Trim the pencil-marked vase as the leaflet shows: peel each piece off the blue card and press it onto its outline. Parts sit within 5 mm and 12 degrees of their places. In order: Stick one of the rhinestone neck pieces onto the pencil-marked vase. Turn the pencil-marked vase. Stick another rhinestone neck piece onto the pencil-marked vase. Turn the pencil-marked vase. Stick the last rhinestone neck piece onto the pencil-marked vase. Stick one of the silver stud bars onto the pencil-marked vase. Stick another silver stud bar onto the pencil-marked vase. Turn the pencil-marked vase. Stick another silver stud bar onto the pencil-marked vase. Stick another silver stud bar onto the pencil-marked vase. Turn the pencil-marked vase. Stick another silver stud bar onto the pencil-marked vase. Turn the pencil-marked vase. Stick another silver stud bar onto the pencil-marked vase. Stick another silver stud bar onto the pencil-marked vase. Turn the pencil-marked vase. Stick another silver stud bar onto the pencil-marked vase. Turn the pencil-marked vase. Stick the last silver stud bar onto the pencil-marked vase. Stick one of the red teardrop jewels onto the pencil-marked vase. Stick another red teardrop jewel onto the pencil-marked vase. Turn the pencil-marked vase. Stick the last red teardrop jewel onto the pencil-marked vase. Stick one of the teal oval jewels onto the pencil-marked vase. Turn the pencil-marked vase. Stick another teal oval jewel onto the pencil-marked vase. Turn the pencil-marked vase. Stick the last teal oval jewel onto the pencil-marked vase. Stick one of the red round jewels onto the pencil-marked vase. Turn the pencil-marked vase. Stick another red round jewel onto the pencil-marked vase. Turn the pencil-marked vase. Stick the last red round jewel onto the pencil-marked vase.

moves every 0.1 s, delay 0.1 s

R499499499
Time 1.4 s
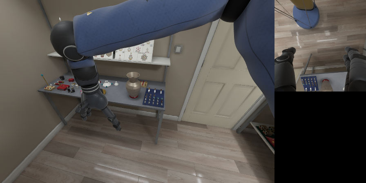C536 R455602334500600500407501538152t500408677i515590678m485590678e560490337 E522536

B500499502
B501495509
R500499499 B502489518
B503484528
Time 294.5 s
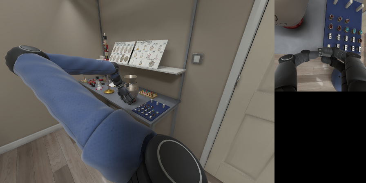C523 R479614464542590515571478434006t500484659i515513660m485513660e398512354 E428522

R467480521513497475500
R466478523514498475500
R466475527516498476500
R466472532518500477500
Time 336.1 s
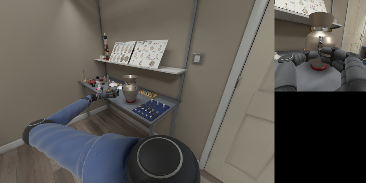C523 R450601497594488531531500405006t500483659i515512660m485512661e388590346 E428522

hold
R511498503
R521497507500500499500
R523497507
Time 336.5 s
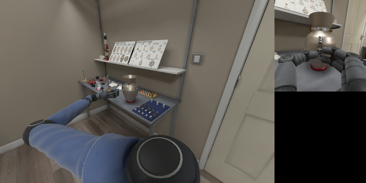C523 R452601498594487531532500405006t500484659i515512660m485512661e388590347 E428522

R516498504
R510497501
R508497501
hold
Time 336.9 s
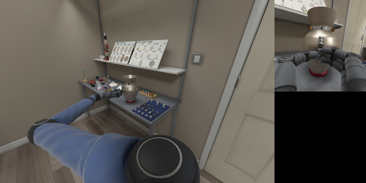C523 R459601500594486531531500405006t500484659i515513661m485512661e390591350 E428522

Rt500506497i500496498
Rt500506496m500495497
Rt500507496i500495497
hold
hold
R501498499
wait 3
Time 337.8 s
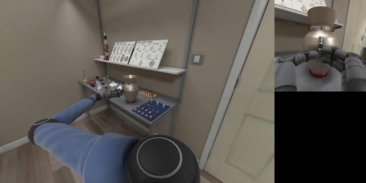C523 R459601501594486531532500405007t500484659i515513660m485513660e390591350 E428522

R503498499t500504498i500497499m500497499
R503498499501501501500t500501500i500499500m500499500
Rt500499500i500501500m500501500
R502498500500500500500t500497500i500503500m500503500
R498498498t500496500i500505500m500505500
R492498496t500493500i500508500m500508500
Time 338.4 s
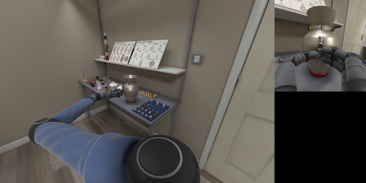C523 R460601501594487531531501405007t500483659i515513660m485513660e390591350 E428522

R483499493i500508500m500508500
R479499492t500497500m500505500
R485499494
R495498497
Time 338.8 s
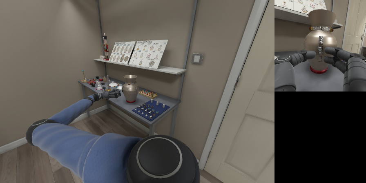C523 R454601499594487531531500405023t500476659i515522661m485522660e389591348 E428522

hold
hold
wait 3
R500497498
hold
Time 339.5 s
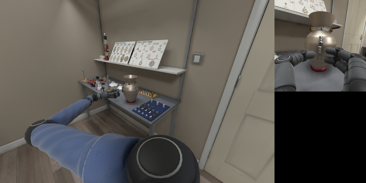C523 R452601498594487531531500405024t500476659i515523661m485522660e389591348 E428522

hold
hold
R500486495495498502500t500497500i500503500m500504500
R500472491489495505500t500488500i500511500m500512500
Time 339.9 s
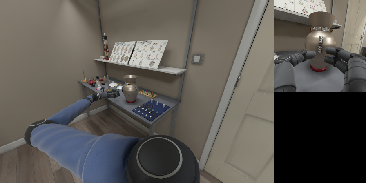C523 R452601498594487531531500405024t500476659i515523661m485522660e388591347 E428522

R500454487483492509500t500486506i500519512m500520512
R503447487478490511500t500480516i500520516m500520516
R506446490476489513500t500473516i500526514m500525514
R508451494476489513500t500470510i500525506m500525506
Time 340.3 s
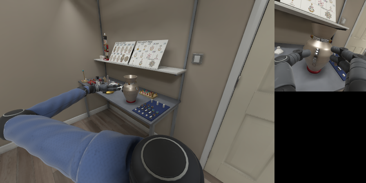C523 R453584494590508543544480412066t500456670i515545674m485545674e381570337 E428522

R511455498477489514500t500471503i500523502m500523502
R513458501478489514500t500476500i500519501m500519501
R516461504478488514500i500516500m500515500
R517465507478488515500t500494500i500512500m500512500
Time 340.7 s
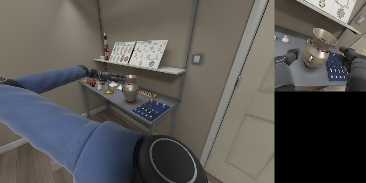C523 R457567494578539549562463430130t500420677i515573679m485573678e382536334 E428522

R519469509478488515500t500498500
R521472511479488515500m500503500
R522477512479487515500
R522480513479486516500
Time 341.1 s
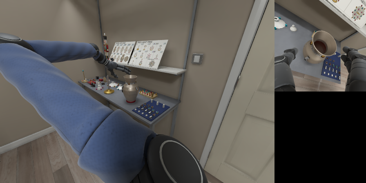C523 R464557499559567544580460455143t500417677i515583678m485582678e396504342 E428522

R523484513479486516500
R523487513480485516500
R523492513480484516500
R521496512481484516500
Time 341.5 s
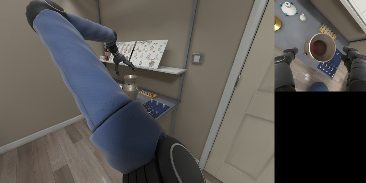C523 R472552504534589531594469485143t500416677i515583678m485582678e424479359 E428522

R520500510481484515500
R517503507482484514500
R514505504484484513500
R510506501487487511500
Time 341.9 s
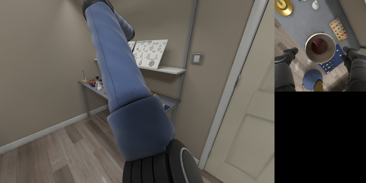C523 R478553507513598514598486510143t500416677i515583678m485582678e460468377 E428522

R507506499490490508500
R504503498495494504500
R502500499498498502500
hold
